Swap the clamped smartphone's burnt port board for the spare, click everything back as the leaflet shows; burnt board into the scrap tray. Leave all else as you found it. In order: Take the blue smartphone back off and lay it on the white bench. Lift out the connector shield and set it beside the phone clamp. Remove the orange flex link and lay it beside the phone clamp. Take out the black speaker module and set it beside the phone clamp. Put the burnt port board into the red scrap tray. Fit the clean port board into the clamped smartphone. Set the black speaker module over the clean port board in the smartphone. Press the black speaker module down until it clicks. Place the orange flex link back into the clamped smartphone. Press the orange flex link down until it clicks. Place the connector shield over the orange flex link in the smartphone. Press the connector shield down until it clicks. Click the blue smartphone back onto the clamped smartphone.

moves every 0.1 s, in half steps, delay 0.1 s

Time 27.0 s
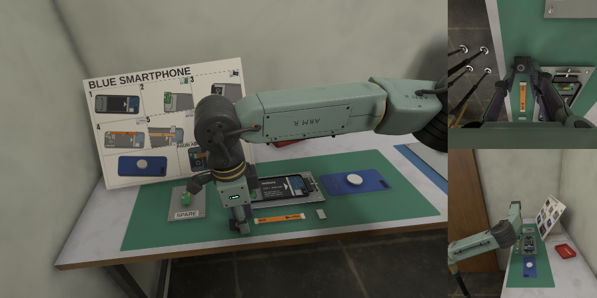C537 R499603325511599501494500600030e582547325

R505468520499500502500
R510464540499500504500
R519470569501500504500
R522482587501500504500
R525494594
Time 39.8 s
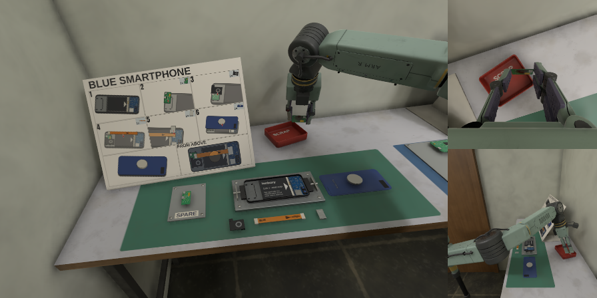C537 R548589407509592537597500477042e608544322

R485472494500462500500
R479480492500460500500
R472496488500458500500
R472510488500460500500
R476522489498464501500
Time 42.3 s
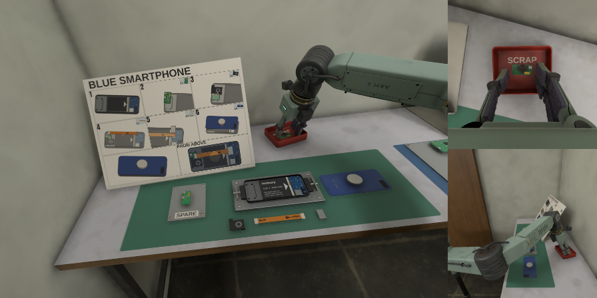C537 R539600403488592537595500531049e616553323

hold
R500494500
R500490500
R500484500
R501480498
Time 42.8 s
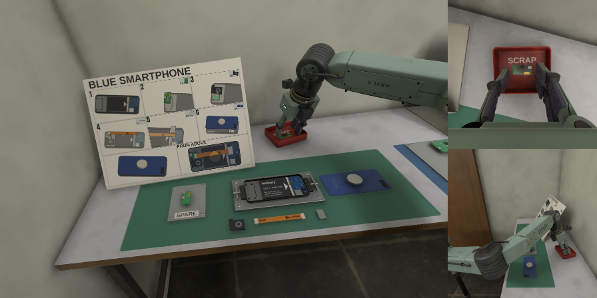C537 R539598403488592537595500531049e615552323

R500474484498502499500
R500472463498506499500
R494472436498508499500
R487474416498508499481
R474476404498506499500
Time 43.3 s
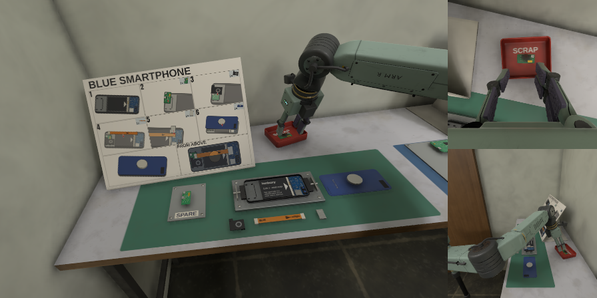C537 R538592391490593536596500526048e619546319

R460478400498506499500
R446484407496506499500e484494504
R434486412496506499500e466512518
R424492420496508499500
R416494426498508499500
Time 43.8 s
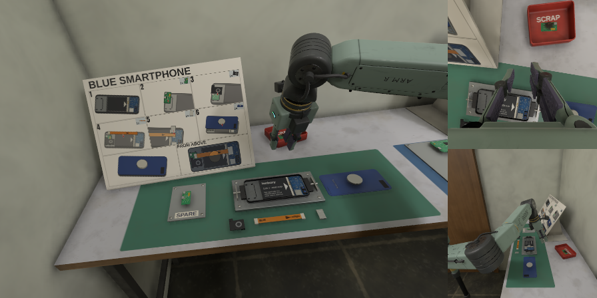C537 R524587368493593535598500520030e614543320

R409498430498506499500
R407504438496506499500
R404508448496506501500
R401512451498508501500
R398516454500508500500
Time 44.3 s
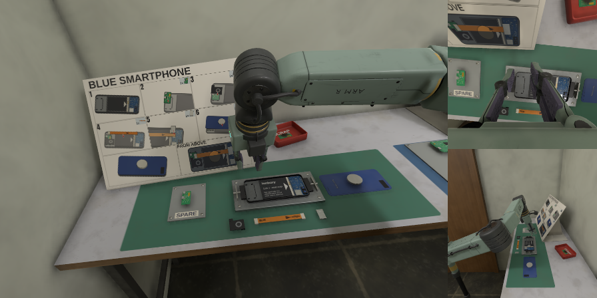C537 R500588352495594534599500514030e592540323

R397518458500506500500
R394522462498506499500
R399524467498506501500
R408524471499506502500
R425520478499504502500
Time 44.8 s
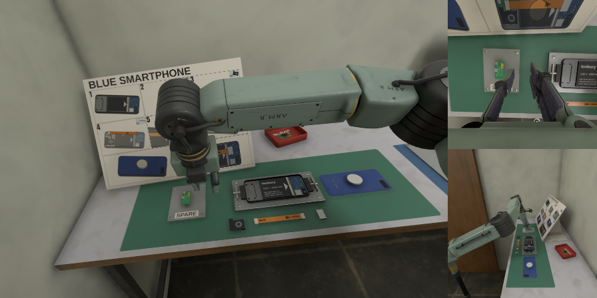C537 R474594343498594533600500508030e566542321

R444514485500502500500
R463508492500502500500
R483504495
R496502499
hold
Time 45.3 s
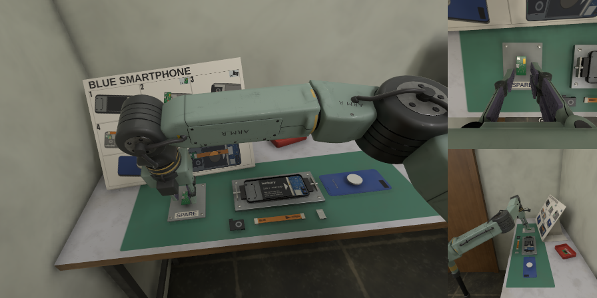C537 R465596340499595533600499506030e557544318

hold
R498512501494500500500
R495524503489500501500
R495528503492500500500
R498518501
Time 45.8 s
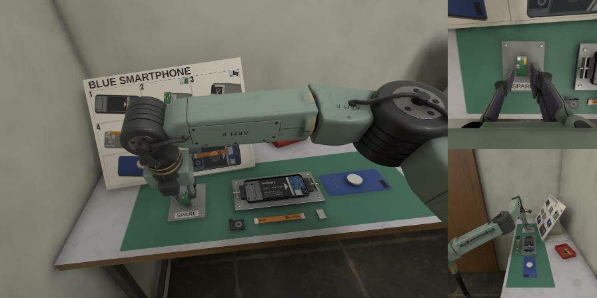C537 R465600341498596528600500506030e556547319

R500510500
R502506501
hold
hold
R500502500500500500489
hold
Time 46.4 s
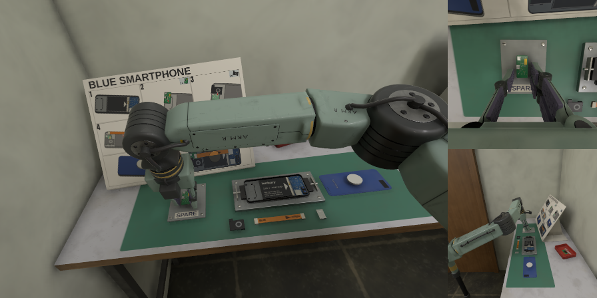C537 R465601341498596528600500506030e556548320

hold
hold
hold
R500498500
R500494500500500500497
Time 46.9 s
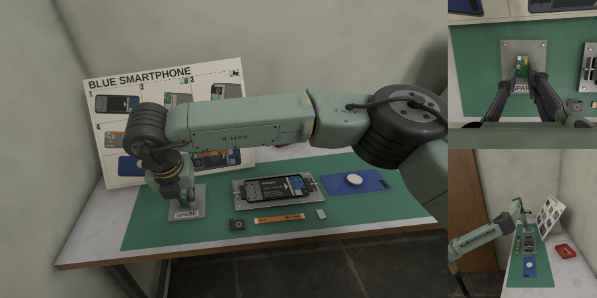C537 R465601341498596528600500506021e556548319

R500486500
R502478501498500501500
R514474502494500500500
R532474504490500499500
R551478503488500499500
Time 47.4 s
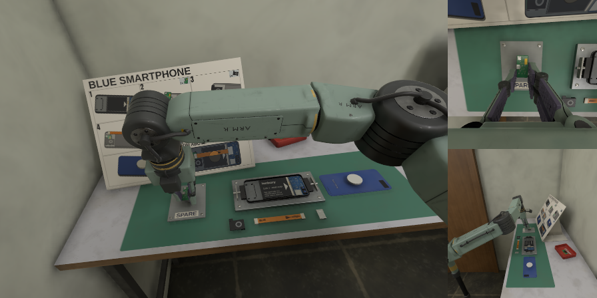C537 R468596341498597524600500506021e559546320

R570482502488500499500e565500519
R582488501488500499500
R590494503486500498500
R592502504486500498500
R590508503486500498500
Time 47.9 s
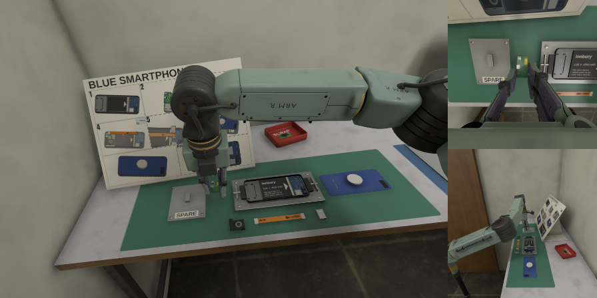C537 R489594342499599513600501506021e579546324

R582510503488500499500
R568510502490500499500
R549510503492500498500
R531506502494500498500
R513504499
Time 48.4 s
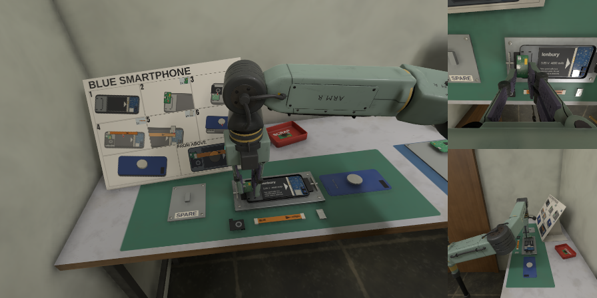C537 R504596342499600506600501506021e593548326

R504502499
R500500500
hold
R500500500
R500506500
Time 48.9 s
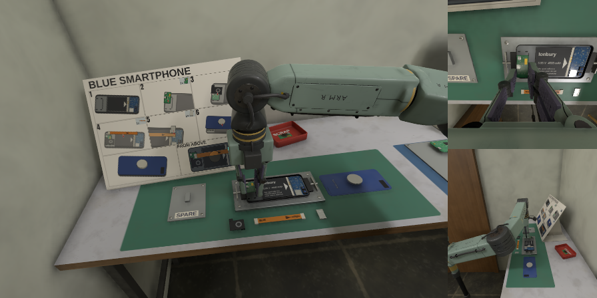C537 R505596342499600505600500506021e594548326

R501514502500498500500
R501516502
R501512502
R499506502
R498504501
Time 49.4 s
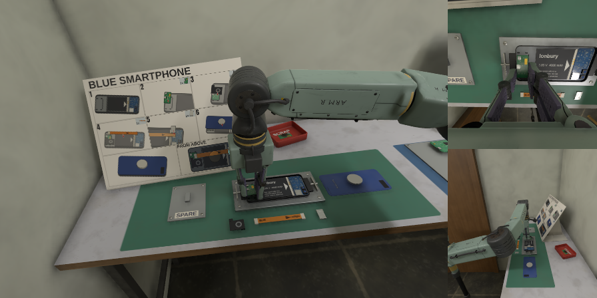C537 R505599343499600505600500507021e594549326

R498504501
hold
R499502502
R499502504
hold
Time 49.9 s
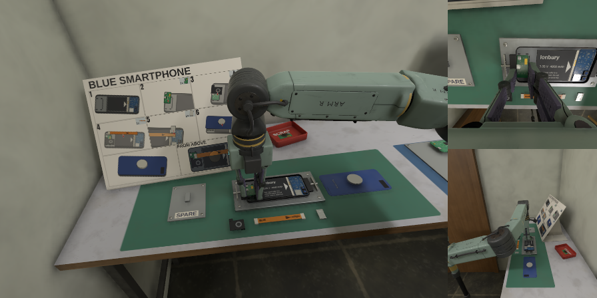C537 R505599343499600505600500507021e594550326

R499500502500500500505
hold
hold
hold
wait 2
R500492500
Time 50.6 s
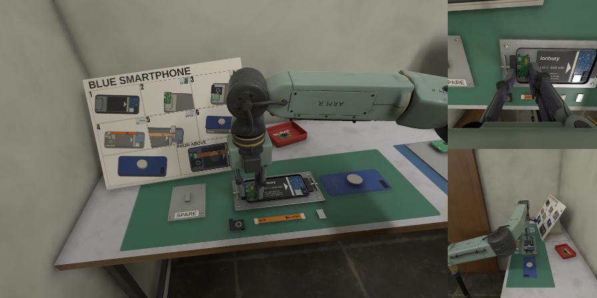C537 R505599344499600505600500507026e594550326

R500484500498496499504
R499484498499484498500
R497490495499470498500
R496494491497462497500
R497496487497460497500
